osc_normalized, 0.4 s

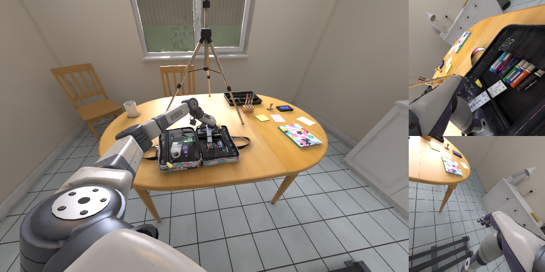R 477 -408 946, 0 0 -100, 100 0 0, 96, tips 15 -12 123, 21 106 124, 4 106 125, -13 107 122, -28 104 102. L 676 413 786, 14 10 -98, -60 80 0, 21, tips 17 -22 107, 17 -72 108, 6 -43 74, -10 -40 66, -21 -39 60. Base. Head 36 39. Camera 119 50 1302, 63 45 -63, 58 -81 0

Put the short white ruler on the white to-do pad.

[0.000, 0.000, 0.000, 0.000, 0.000, 0.000, -1.00, 0.000, 0.000, 0.000, 0.000, 0.000, 0.000, 0.000, 0.000, 0.000, 0.000, 0.000, 0.000, 0.000, 0.000, 0.000, 0.001, 0.000, -0.018, 0.000, 0.000, 0.000, 0.65, 0.009, -0.028, -0.001, 0.008, 0.034, 0.004, 0.000, 0.000, 0.000, 0.000, 0.000, 0.000, 0.000, 0.000, 0.000, 0.000, 0.000, 0.000, 0.000, 0.000]
